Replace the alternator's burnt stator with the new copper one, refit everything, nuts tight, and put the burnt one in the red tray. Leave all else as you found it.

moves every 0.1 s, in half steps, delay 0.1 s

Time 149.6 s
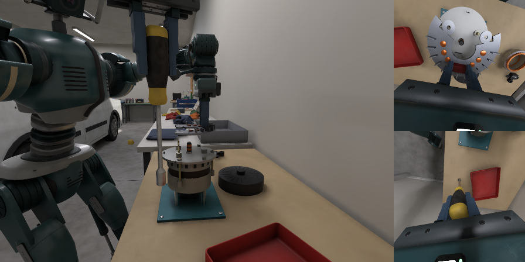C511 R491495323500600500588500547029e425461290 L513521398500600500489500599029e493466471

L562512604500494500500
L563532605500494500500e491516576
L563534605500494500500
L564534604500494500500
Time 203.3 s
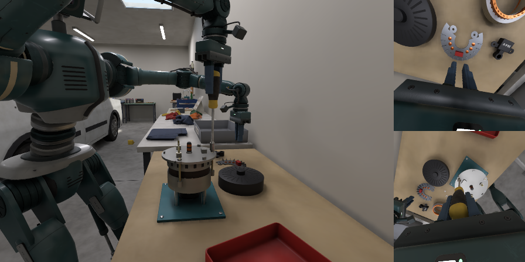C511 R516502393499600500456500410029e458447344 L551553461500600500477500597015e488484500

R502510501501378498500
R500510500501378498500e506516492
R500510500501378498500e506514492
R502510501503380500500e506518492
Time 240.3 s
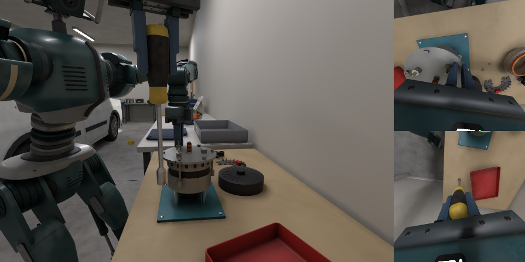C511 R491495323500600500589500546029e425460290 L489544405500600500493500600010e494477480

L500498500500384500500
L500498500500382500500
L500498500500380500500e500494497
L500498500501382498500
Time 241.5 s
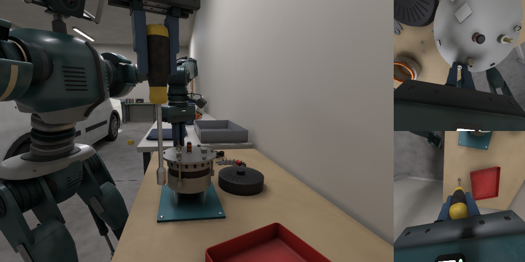C511 R491495323500600500589500546029e425460290 L489544405500600500456500410010e494474479

L500498500500384500500
L500498500500382500500
L500498500500384500500
L500498500500382497500
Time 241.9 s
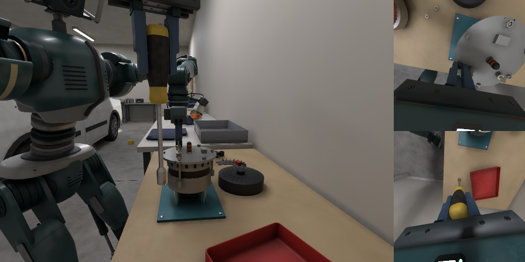C511 R491495323500600500589500546029e425459290 L489544405499600500531500405010e494473479

L500498500500384497500e498488499
L501498498500390500500
L501496498500432500500
L500494500500474500500
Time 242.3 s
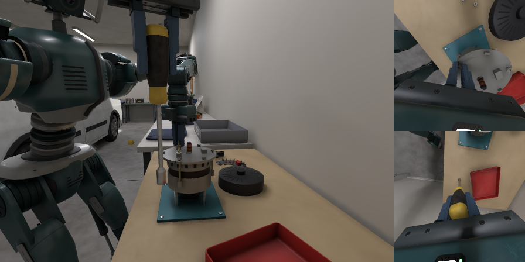C511 R491495323500600500589500546029e425460290 L489544405500600500586500449010e494471478

hold
hold
hold
L500472503
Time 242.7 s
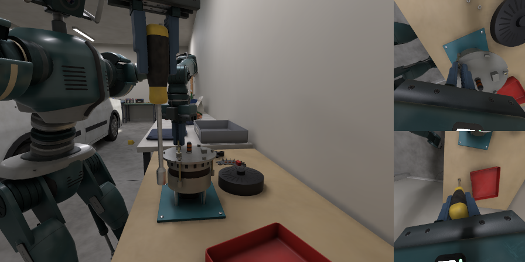C511 R491495323500600500589500546029e425460290 L489543405500600500587500451010e494471479

L502442504
L514414515
L526408535
L549438562
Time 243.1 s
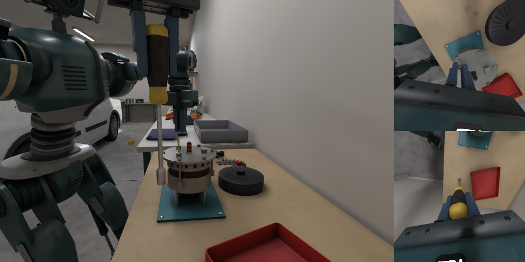C511 R491495323500600500589500546029e425460290 L492527409500600500587500451010e491464484

L564486584
L573526593e478522576
L572552590e479532567
L568560586500500500500e481534556
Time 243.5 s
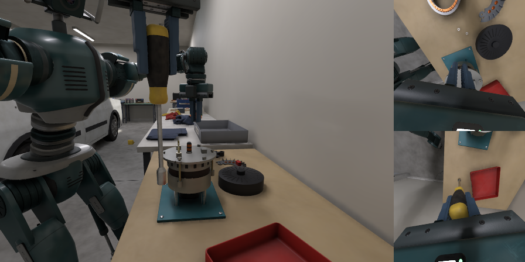C511 R491495323500600500589500546029e425460290 L509532430500600500587500451010e486468500

L566562585
L568562586
L566562585
L568564586
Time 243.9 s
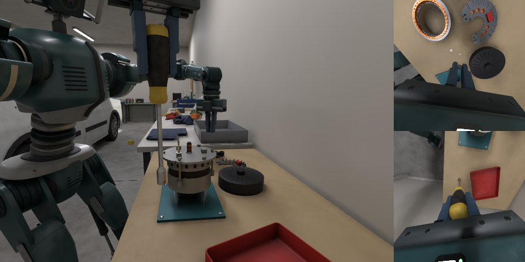C511 R491495323500600500589500546029e425460290 L522543446499600500587500451010e482475509

L569562585
L568562586
L569562587
L567560583e505524494
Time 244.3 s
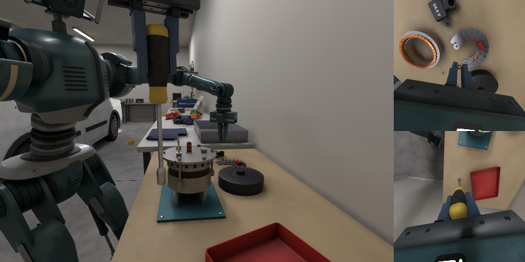C511 R491495323500600500589500546029e425460290 L536557465499600500587500451010e481482512

L567560583
L568562582
L563566575
L544570551
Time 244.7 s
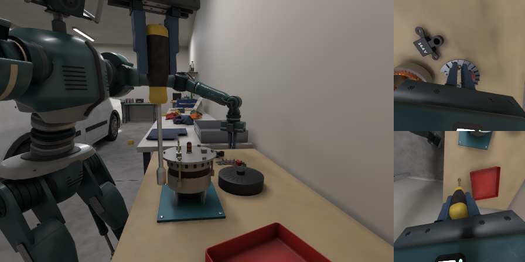C511 R491495323500600500589500546029e425460290 L551571483499600500587501451010e484490507

L524570525
L510556507
L504534498
hold
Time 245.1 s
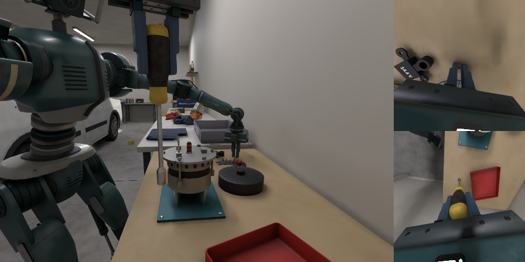C511 R491495323500600500589500546029e425460290 L554583486500600500587500451010e486497501

L500504497
hold
L500500500
L500500500500500500510
L500500500500500500507
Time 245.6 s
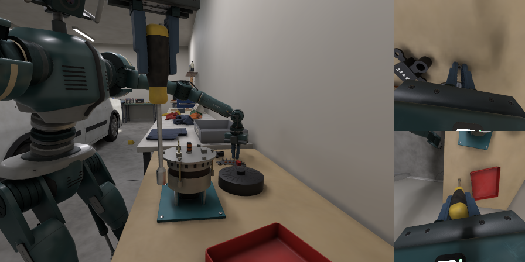C511 R491495323500600500589500546029e425460290 L554583486500600500587500451014e486498501

hold
hold
hold
hold
L500470497
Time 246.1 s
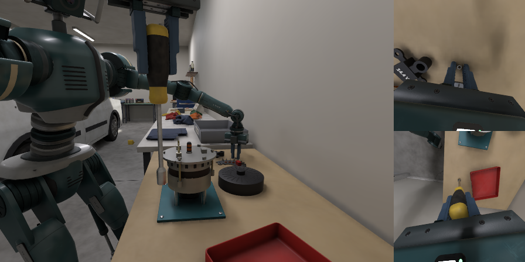C511 R491495323500600500589500546029e425460290 L554583486500600500587500451017e486498501

L498438493500504500500
L491416476500526500497
L481412456500554500500
L472426434500582500500
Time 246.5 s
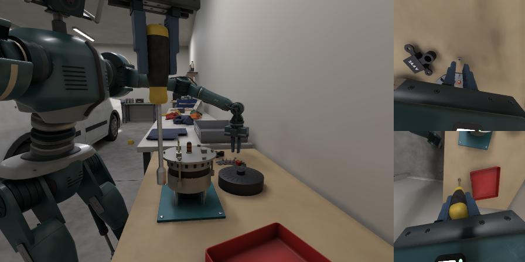C511 R491495323500600500589500546029e425460290 L552567481500600500575500434014e484489506

L466442416499602502500e499464504
L463450407500612503500
L461452405500614500500
L462452404500616500500
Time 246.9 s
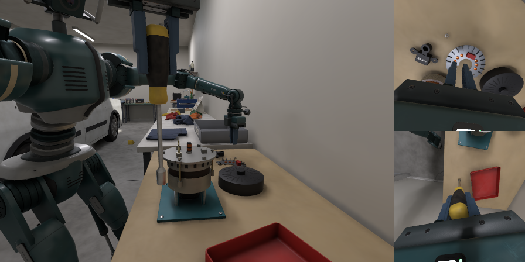C511 R491495323500600500589500546029e425460290 L544556462500600500505500400014e485482506

L463454407499616502500
L462452404499614502500
L461452405500614500500e517474460
Re499494502 L463452407500614500500
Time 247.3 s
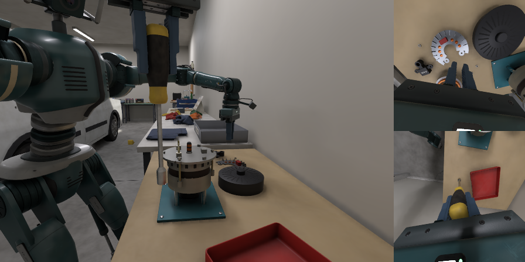C511 R491495323500600500589500546029e425460290 L537546444500600500436500423014e488478499

L463454407500614500500
L461452405499614502500
L461452405500614503500
L463452407500614500500
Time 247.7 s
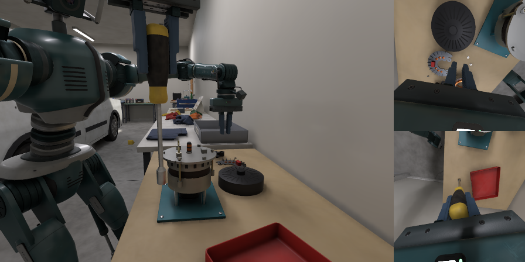C511 R491495323500600500589500546029e425459290 L527535421500600500400500509014e492473488

L463454407500616500500
L465462411500614500500
L469472419499612502500
L472492431499614502500
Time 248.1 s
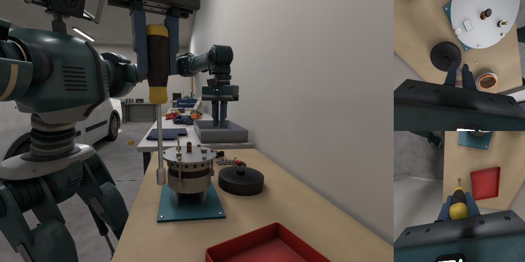C511 R491495323500600500589500546029e425459290 L520527404500600500433500575014e494471473

L478514443500614500500e503508452
L485540461500610500500e504520465
L491556473500604500500e504530475
L495558486500584500500
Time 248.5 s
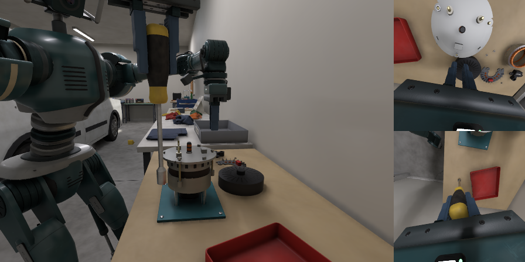C511 R491495323500600500589500546029e425459290 L516534392500600500520500598014e495475465

L498546496500556500500
L500526500500530500500
L500508500
hold
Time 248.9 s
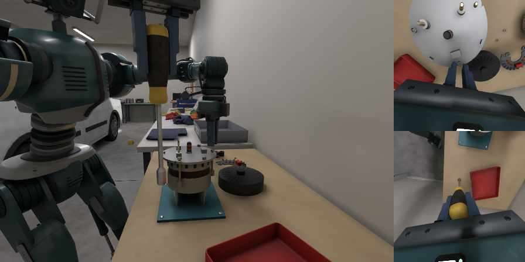C511 R491495323500600500589500546029e425459290 L515540392500600500545500589014e495479464

hold
L500510500
L500520503
L500522503
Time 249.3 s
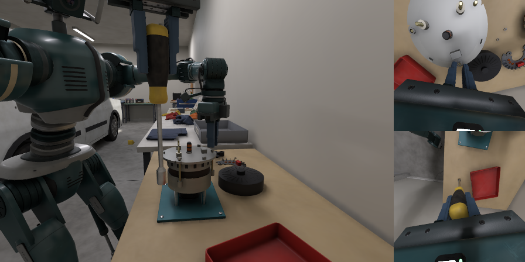C511 R491495323500600500589500546029e425459290 L515542392500600500545500589014e495480464

L500518500
hold
L500504500500500500486
hold
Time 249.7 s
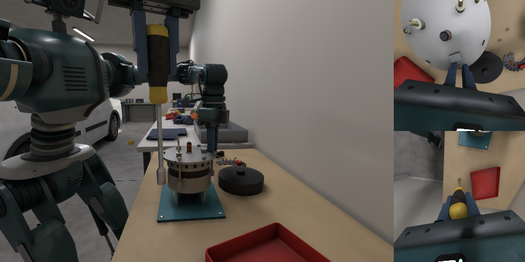C511 R491495323500600500589500546029e425459290 L515544392500600500545500589011e495481464

hold
hold
L500500500500492500500
L500500500500452500500
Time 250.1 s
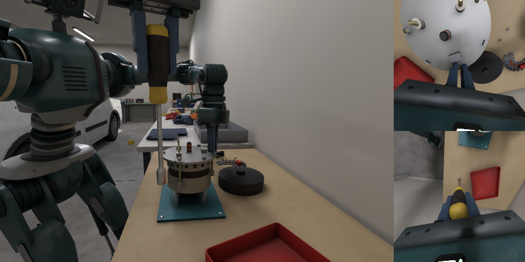C511 R491495323500600500589500546029e425459290 L515544392500600500539500592009e495481464

L500500500500410500500
L500500500500388500500
L500500500498386499500
L500500500498386499500
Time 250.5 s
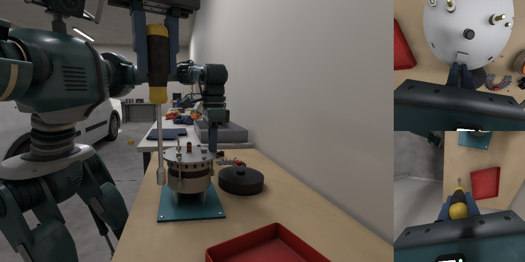C511 R491495323500600500589500546029e425459290 L515544392500600500469500595009e495481464

L500500500500384500500e499490502
L500500500500384500500
L500500500500382500500
L500500500500382500500
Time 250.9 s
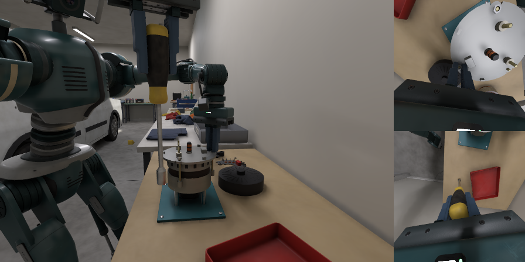C511 R491495323500600500589500546029e425459290 L515544392500600500404500529009e495480464

L500500500500382500500
L500500500501384498500
L500500500501386498500
L500500500500384500500
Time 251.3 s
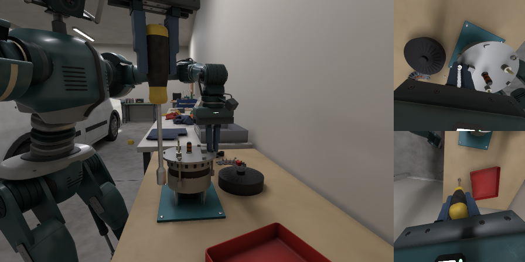C511 R491495323500600500589500546029e425459290 L515544392500600500410500456009e495479464

L500498500498382499500
L500498500500384500500
L500498500500384500500e500490497
L500498500501382498500
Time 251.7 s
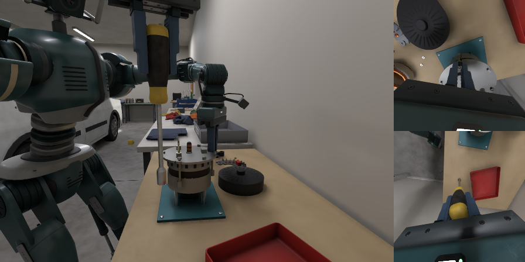C511 R491495323500600500589500546029e425459290 L515544392500600500486500401009e495478464

L500498500501382498500
L500498500500384500500
L500498500500384500500
L500498500500384500500e498488499
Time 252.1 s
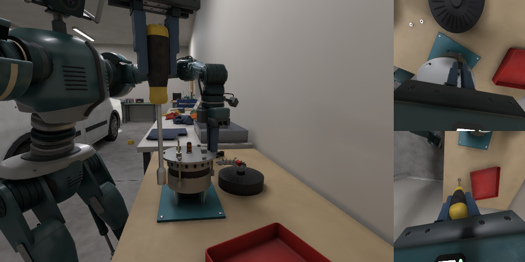C511 R491495323500600500589500546029e425459290 L515544392500600500558500419009e495477464

L500498500500384500500
L500498500500382500500
L500498500500392500500
L500496500500432500500
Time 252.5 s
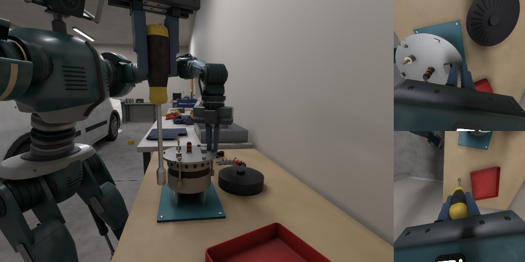C511 R491495323500600500589500546029e425459290 L515544392500600500600500495009e495474463

L500496500500476500500
hold
hold
hold
L499470502
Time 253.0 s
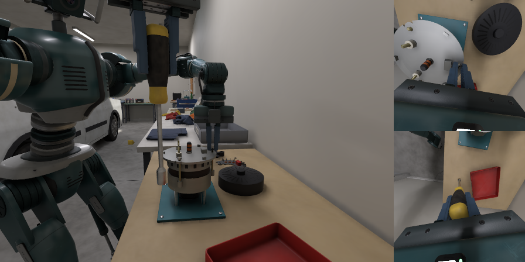C511 R491495323500600500589500546029e425459290 L515543392500600500600500500009e495474463

L500438507
L499412527
L499412552500506500500
L498460582502518501500
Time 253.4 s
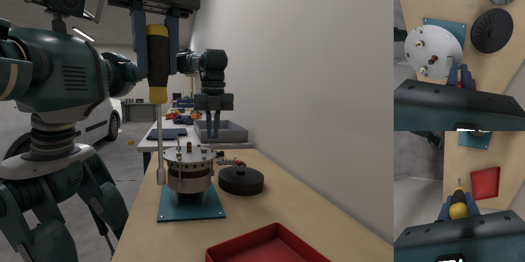C511 R491495323500600500589500546029e425459290 L515527398500600499600500498009e493466470

L498518606502530501500
L499560614502530501500
L498578609500526500500e482532594
L497584603500524500500
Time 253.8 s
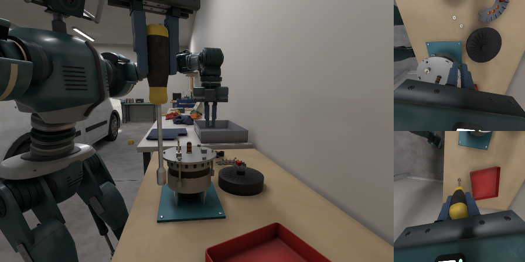C511 R491495323500600500589500546029e425459290 L515536420500600500598500478009e490470491

L498584602502526501500
L499586594502526501500
L498596586500526500500
L498608569500516500500
